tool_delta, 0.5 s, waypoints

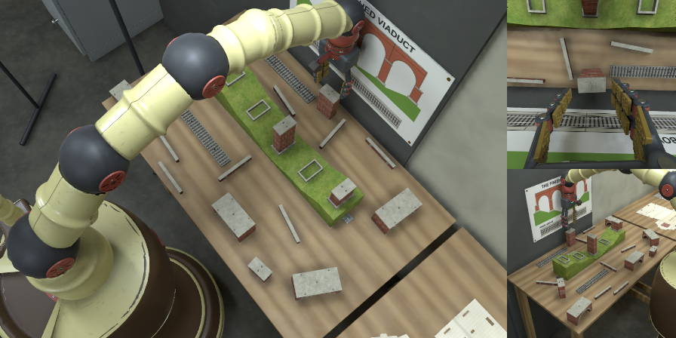R 183 1138 711, 2 100 2, -68 0 74, 70. Base. Camera 1298, -2 93 38, 100 3 0

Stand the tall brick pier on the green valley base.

R502501547 B500500500
